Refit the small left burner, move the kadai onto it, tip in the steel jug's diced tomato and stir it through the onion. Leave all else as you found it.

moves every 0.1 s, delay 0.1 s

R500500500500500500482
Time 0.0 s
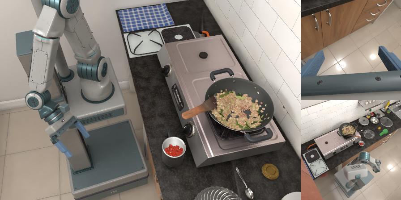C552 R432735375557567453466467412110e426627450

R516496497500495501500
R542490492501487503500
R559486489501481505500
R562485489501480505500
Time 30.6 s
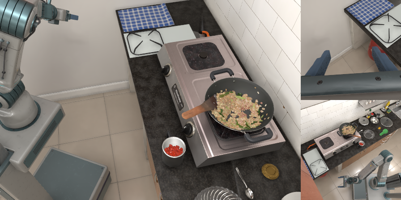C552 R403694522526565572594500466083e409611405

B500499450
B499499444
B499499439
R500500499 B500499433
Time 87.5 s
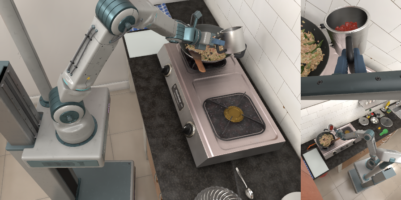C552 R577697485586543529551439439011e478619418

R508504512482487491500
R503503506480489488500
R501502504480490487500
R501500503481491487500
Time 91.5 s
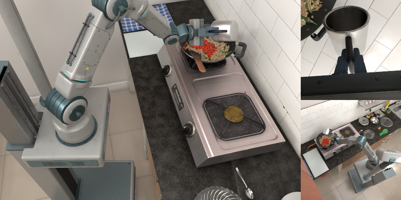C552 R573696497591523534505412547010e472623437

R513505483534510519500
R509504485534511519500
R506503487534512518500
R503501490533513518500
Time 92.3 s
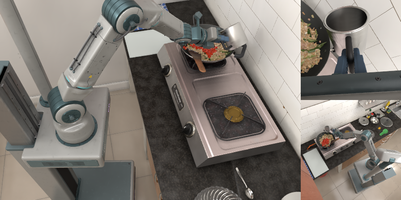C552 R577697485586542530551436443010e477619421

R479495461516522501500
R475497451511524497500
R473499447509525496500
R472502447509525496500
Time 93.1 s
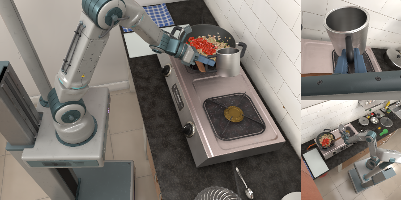C552 R555700443591534476490462408010e466611418

R464518456508525496500
R462521458508525496500
R462526461508525496500
R464530464508525496500
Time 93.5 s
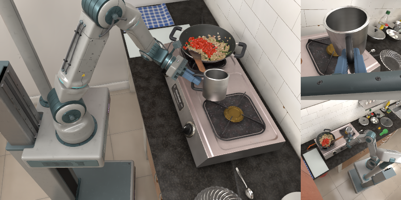C552 R542707427580534451459474413010e468613420

R468534467508525497500
R471539469508525497500
R475544472508525496500
R479548474508525496500
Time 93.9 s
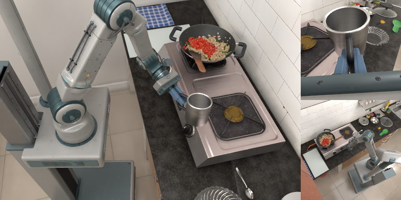C552 R528725411556540427424488435010e478621425

R481550476508525496500
R482551478508524497500
R484550480507522497500
R487546484506517497500
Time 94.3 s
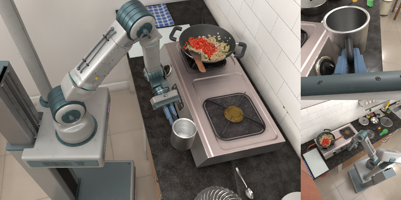C552 R520747402529548417406498466010e493636428

R492541491504510498500
R496531497
R499519499
R500509500
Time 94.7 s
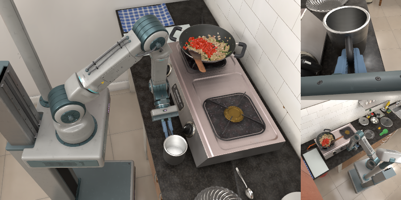C552 R518761399522550417403501475010e500646430

R500504500
hold
R500502500
hold
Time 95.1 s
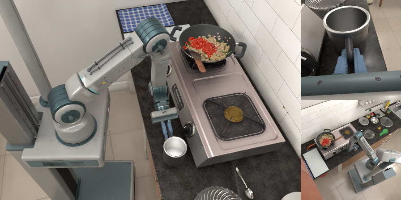C552 R518762399523549416403501475010e500648431

hold
R500501500
hold
hold
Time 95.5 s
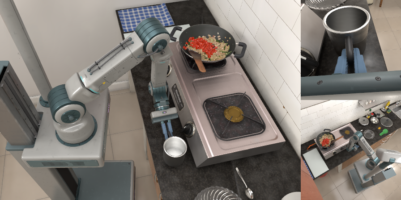C552 R518762399523549416403501475010e500648431

hold
hold
hold
hold
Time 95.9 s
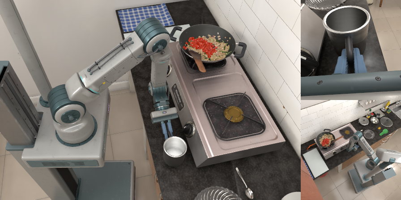C552 R518762399523549416403501475010e500648431

hold
hold
hold
hold
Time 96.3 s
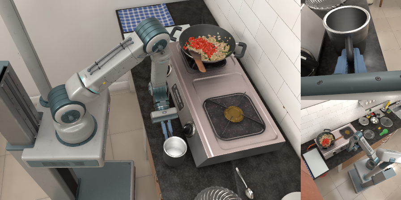C552 R518762399523549416403501475010e500648431

hold
hold
hold
hold
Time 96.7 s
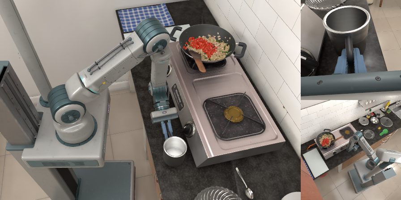C552 R518762399523549416403501475010e500648431

hold
hold
R500500500500500499500
hold
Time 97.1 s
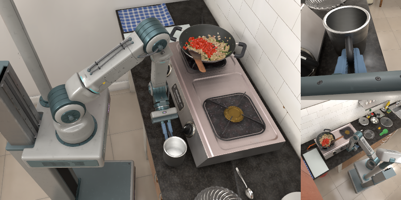C552 R518762399523549416403501475010e500648431

hold
hold
hold
hold
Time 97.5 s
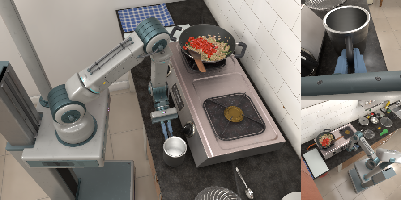C552 R518762399523548416403502475010e500648431

hold
hold
R500501500502501501540
R500499502503501503540
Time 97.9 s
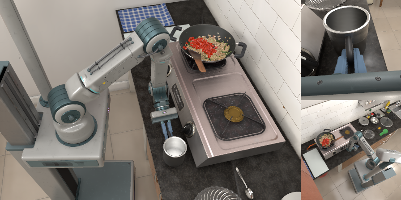C552 R518762399522549416403501475025e500648431

R497483514502501503528
R494465527501501501485
R493457533501502500500
R494460530502504501500
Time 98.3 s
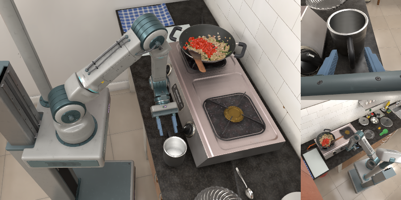C552 R516750409520552417403500477036e493638430

R500472521507511503500
R504483513512518504500
R508488507514521505500
R508489507515522505500
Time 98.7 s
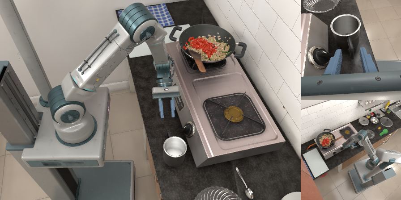C552 R517741416502562422400497495036e490630422

R508489509516523505500
R508489510516523505500
R509489510515523505500
R509489511515522505500
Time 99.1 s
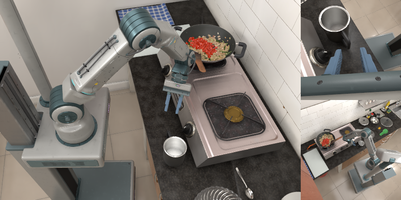C552 R520736420474577442404487526036e492628410

R509489511515522505500
R510489512516522505500
R511489513516523505500
R512489514515523505500
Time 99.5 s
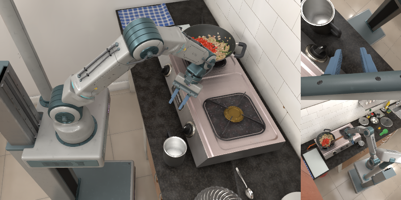C552 R525731425453584474419471551036e495630400

R512488515515522505500
R512489515515522505500
R513489515515523505500e506508474
R515489515516523505500
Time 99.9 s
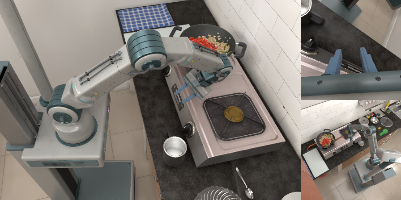C552 R531726433443581515446450567036e497633391

R516489515516522505500
R516489515516522505500
R517489515515522505500
R518489514515523505500
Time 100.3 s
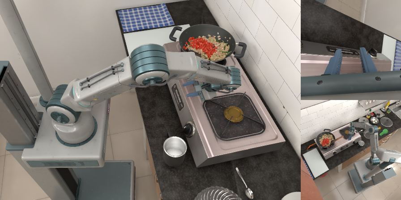C552 R538721440448569551473431567036e499636381

R519489514516523505500
R519489514516522505500
R520489514515522505500
R519489514515523505500
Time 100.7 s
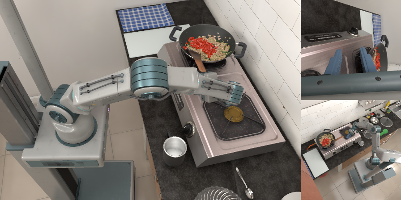C552 R545717445462553576497417556036e499639371

R520489513516523504500
R519489511515521504500
R512493507509513503500
R504498503503505501500
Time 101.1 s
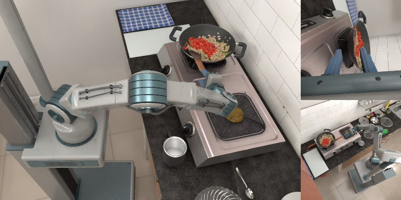C552 R553712450487532594518408534036e498641364

hold
hold
R497504514499501502500
R494509528498502504500
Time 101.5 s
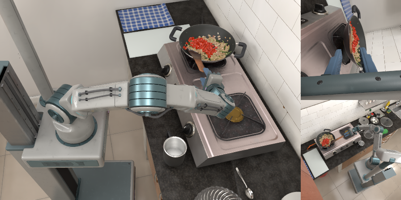C552 R554712451488532594519408534036e498641364

R494512534498502505500
R494511531498502505500
R496508523
R498505516
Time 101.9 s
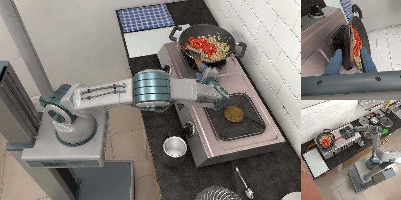C552 R550717465489534593526410536036e501643370

R499503509
R500501504500501500464
R500500501
R500500500500500500500
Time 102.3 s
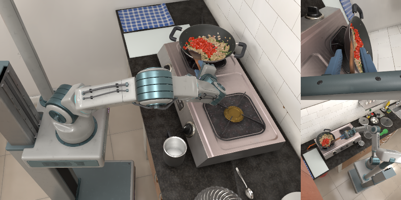C552 R550718468489534594526410535005e502643371

hold
R500498500498499499500
R501483507492496491500
R501468514486493483500
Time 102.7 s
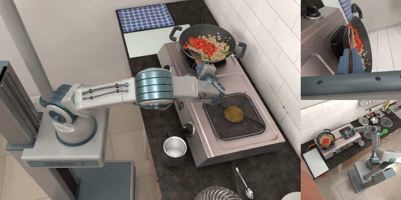C552 R551715469489538592521411540004e500640374

R499465520483492478500
R497470522484492477500
R495473522485492478500
R492473524485492478500
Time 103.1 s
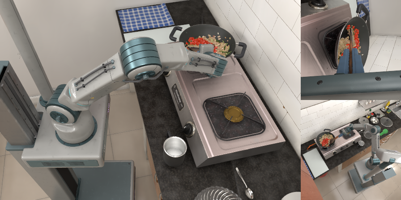C552 R549702478495563578486423562004e488623389

R489475526484492478500
R487477526484491478500
R485481526484491478500
R483484525484492478500
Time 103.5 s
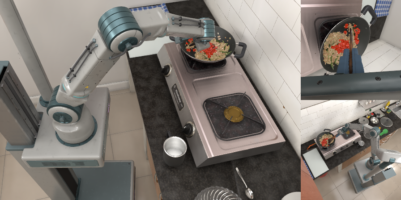C552 R544692489511579561455449574004e474613402

R481488526484492478500
R480492526484491478500
R479496524484491478500
R480498522484492479500
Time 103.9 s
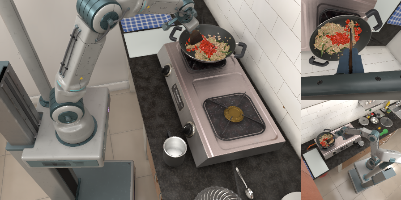C552 R536688498529584546436481575004e460608414

R487498514490495486500
hold
hold
hold
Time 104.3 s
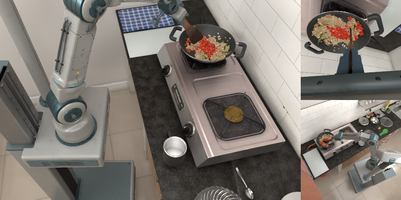C552 R531687503540583539430500572004e455607418

hold
hold
hold
hold
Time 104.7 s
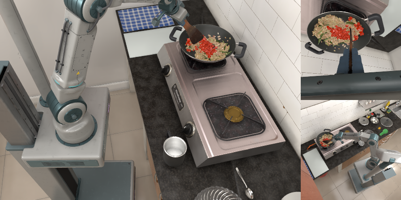C552 R531687503540583539430500572004e455607418

hold
hold
hold
hold
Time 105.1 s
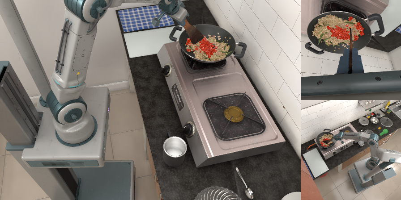C552 R531687503540583539430500572004e456607418

hold
R490489510498499497500
R479480521495498494500
R473482526493498492500
